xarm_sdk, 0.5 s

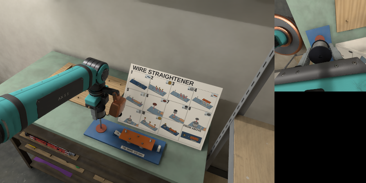R 522 -215 126, 0 0 -100, 93 -37 0, 58. Camera -41 -347 763, 74 -4 -67, 1 -100 7
arm.set_servo_cartesian([522.1, -214.9, 126.0, -179.9, -0.2, 68.2])
arm.set_gripper_position(445)

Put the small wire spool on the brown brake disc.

arm.set_servo_cartesian([516.7, -217.8, 121.0, -179.8, 0.0, 68.2])
arm.set_gripper_position(371)
